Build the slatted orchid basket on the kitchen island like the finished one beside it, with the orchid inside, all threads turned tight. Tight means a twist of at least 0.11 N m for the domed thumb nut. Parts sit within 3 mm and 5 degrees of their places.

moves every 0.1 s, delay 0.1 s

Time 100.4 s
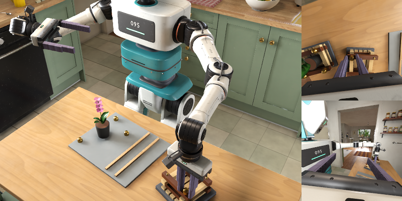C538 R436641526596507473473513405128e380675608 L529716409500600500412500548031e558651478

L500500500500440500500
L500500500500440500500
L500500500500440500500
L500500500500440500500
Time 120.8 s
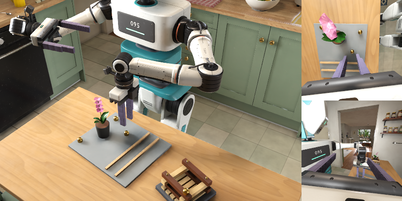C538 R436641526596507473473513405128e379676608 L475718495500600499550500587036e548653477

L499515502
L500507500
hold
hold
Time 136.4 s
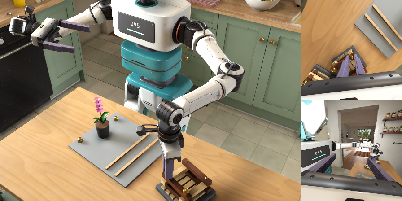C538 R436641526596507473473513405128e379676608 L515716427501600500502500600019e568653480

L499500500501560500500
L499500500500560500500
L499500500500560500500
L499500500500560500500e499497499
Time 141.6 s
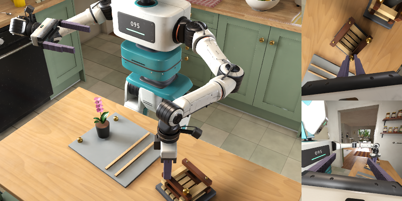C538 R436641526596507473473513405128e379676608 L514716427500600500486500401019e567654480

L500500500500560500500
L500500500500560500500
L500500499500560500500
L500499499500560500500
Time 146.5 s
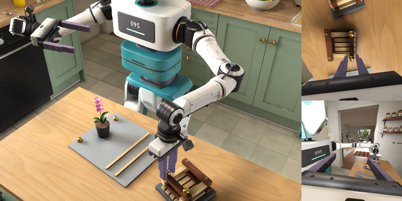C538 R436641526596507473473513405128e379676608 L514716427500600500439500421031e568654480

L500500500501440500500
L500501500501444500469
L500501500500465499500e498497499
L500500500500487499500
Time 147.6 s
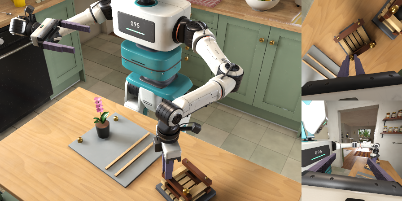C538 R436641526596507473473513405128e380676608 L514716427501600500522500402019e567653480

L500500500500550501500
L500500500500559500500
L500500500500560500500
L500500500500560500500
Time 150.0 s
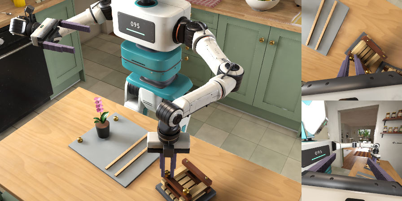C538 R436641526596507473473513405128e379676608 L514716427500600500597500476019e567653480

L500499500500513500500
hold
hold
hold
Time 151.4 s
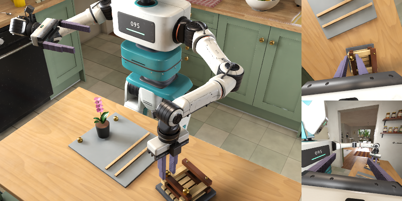C538 R436641526596507473473513405128e379676608 L514716427500600500567500574031e567653480

L500500500500443500500e501497500
L500500500500444500500
L500500500500444500500
L500500500500443500500
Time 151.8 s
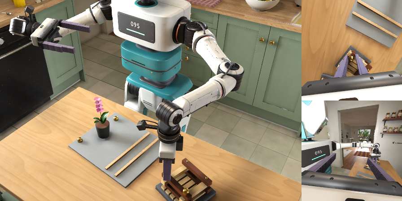C538 R436641526596507473473513405128e379676608 L514716427500600500489500599031e567653480

L500500500500443500500
L500500500500444500500
L500500500500444499500
L500500500500443499500
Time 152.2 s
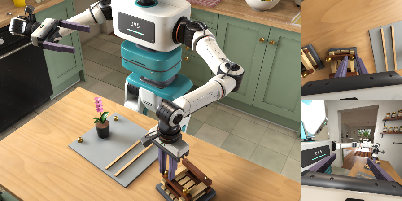C538 R436641526596507473473513405128e379676608 L514716427500600500418500558031e567653480

L500500500500443500500
L500500500500444500500
L500500500500444500500
L500500500500443500500e501498500
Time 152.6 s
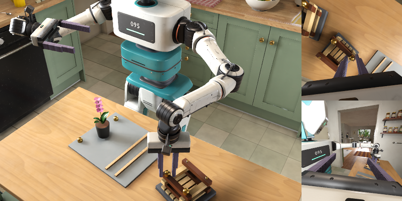C538 R436641526596507473473513405128e379676608 L514716427500600501403500477031e567654480

L500500500500443499500
L500500500500447499494
L500500500500467500500
L500500500500488500500
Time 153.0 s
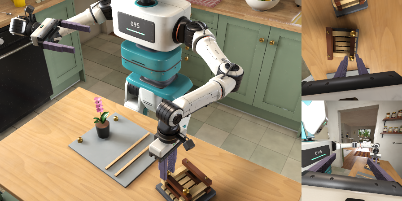C538 R436641526596507473473513405128e379676608 L514716427500600500448500415031e567654480

hold
L500500500500500500494
hold
L500500500500501500494
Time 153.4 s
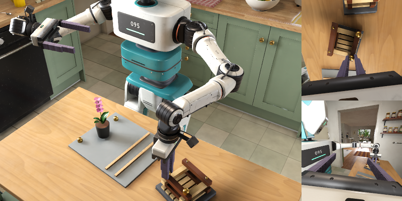C538 R436641526596507473473513405128e379676608 L514716427500600501452500412020e567654480

hold
L500500500500500500494
hold
hold
L500500500500523500500
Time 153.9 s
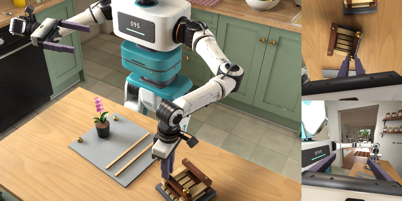C538 R436641526596507473473513405128e379676608 L514716427500600501451500413019e567654480

L500500500500546500500
L500500500500555500500
L500500499500555500500
L500500499500555501500
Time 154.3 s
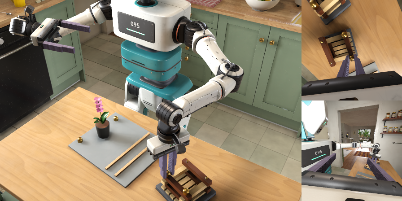C538 R436641526596507473473513405128e379676608 L514716428500600501405501469019e567654480

L500500499500555501500
L500500499500556501500
L499500499499556500500e501496500
L499500499499555500500
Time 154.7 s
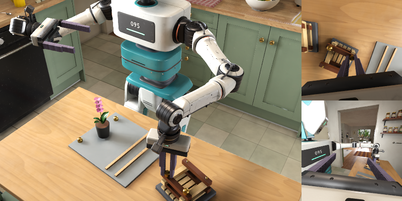C538 R436641526596507473473513405128e379676608 L514716428501600500413500550019e567653480

L499500499500555501500
L499500500500556501500
L499500500500556501500
L499500500500555500500
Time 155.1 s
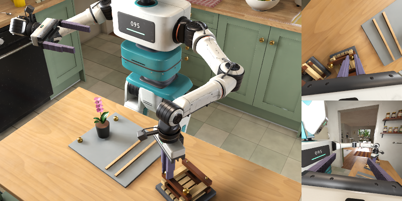C538 R436641526596507473473513405128e379676608 L514716427500600500478500598019e568653480

L499500500500555500500
L499500500500556500500
L499500500500556500500
L499500500501555500500
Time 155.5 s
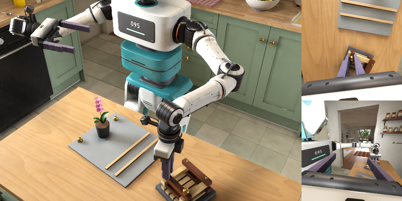C538 R436641526596507473473513405128e379676608 L514716427500600500557500582019e568653480

L499500500501555500500
L499499500500556500500
L499499500500552500500
L500499500500533500500
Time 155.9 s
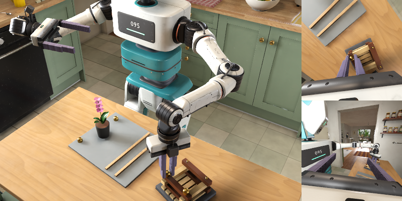C538 R436641526596507473473513405128e379676608 L514716427500600500599500516020e567653480

L499500500500513500504
hold
hold
hold
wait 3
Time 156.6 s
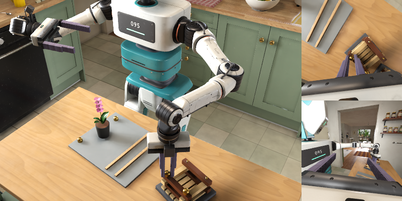C538 R436641526596507473473513405128e379676608 L514716427501600500600499505020e567653480

L500500500500500501512
hold
hold
hold
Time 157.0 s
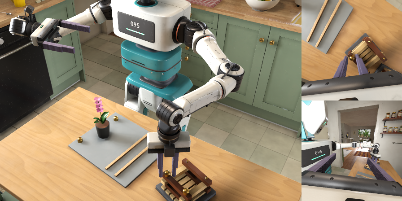C538 R436641526596507473473513405128e379676608 L514716427500600500600500505032e568653480

L500495500e499495499
L500487500e499492499
L492480504498496501504
L479478510493489503500
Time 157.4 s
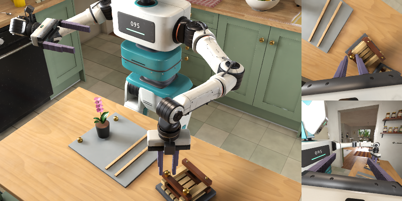C538 R436641526596507473473513405128e379676608 L513711428499600499600501507032e568651480

L464480516490482506500
L452487522488476509500
L445493526490473511500
L444495528493473513500
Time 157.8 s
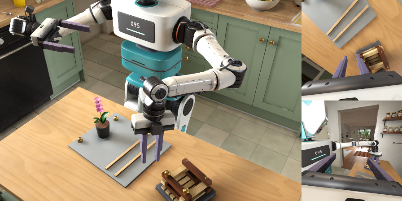C538 R436641526596507473473513405128e379676608 L494705437491598481591516538036e567650480

L444496529497473513500
L445498531501473513500
L445500532505473512500e466501494
L446501533507473511500e460499496
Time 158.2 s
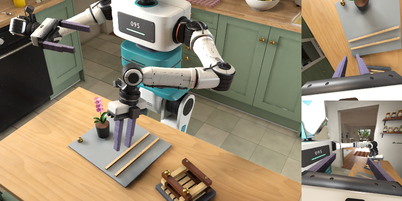C538 R436641526596507473473513405128e379676608 L469704450482595475565530570036e555651478

L447502534509473509500
L448503535511473506500
L449506536512473503500
L452509539513473500500
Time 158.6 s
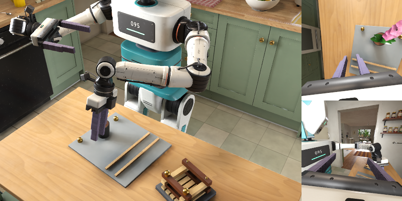C538 R436641526596507473473513405128e379676608 L447705465483597482529522593036e532652479

L457513541514473496500
L464516541513474492500
L473522535510479491500
L483527524506486494500
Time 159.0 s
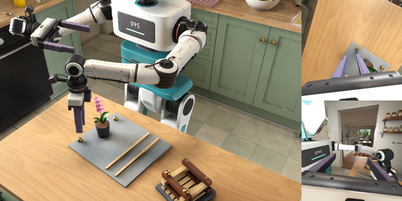C538 R436641526596507473473513405128e379676608 L430712482497600497493503600036e507653488

L492527512503493497500
L498521504
L499513500
hold
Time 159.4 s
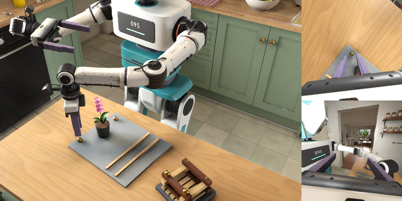C538 R436641526596507473473513405128e380676608 L428722485500600500487500599036e503658491

L500501500500500500500
hold
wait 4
L500506500
L500514500
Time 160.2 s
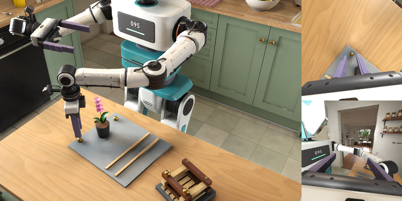C538 R436641526596507473473513405128e379676608 L428723485500600500487500599036e503658491

L500521500
L500524500
L500521500
L500515500
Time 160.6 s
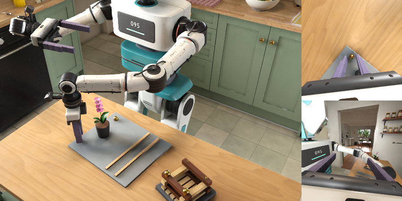C538 R436641526596507473473513405128e379676608 L428732485500600500487500599036e503663492

L500507500
L500502500
hold
L500500500500500500464
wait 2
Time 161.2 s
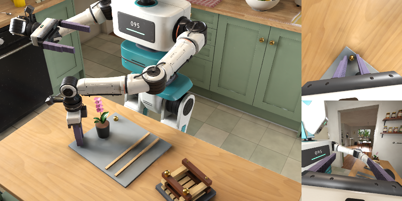C538 R436641526596507473473513405128e379676608 L428734485500600500487500599036e503664492

hold
hold
hold
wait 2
L500491500
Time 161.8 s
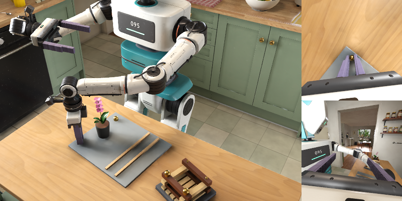C538 R436641526596507473473513405128e379676608 L428734485500600500487500599019e503664492

L501481499500499501500
L505469493499493502500
L512462486498485504500
L520464476496475508500
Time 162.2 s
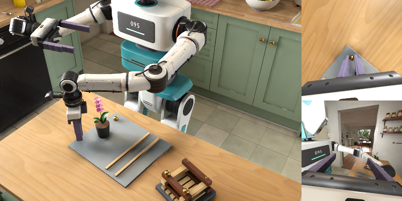C538 R436641526596507473473513405128e379676608 L430724483498600498479501598019e508658488

L528472469495466510500
L534479467497463510500
L537484469498462510500
L541489472499462509500
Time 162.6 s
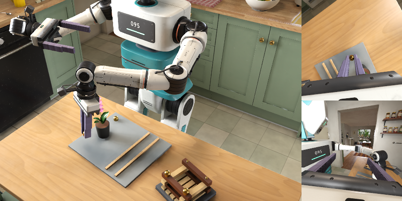C538 R436641526596507473473513405128e379676608 L443712470486598488435500576019e529656479

L544492474500462509500
L546494475502461508500
L548496476503461508500
L550498478503461507500
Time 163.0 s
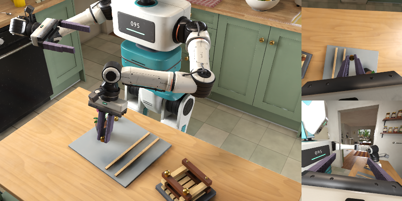C538 R436641526596507473473513405128e379676608 L462709459482596479405488528019e551657478

L551498478503462507500
L551497478504462507500
L550497478505462508500
L550497479506461507500
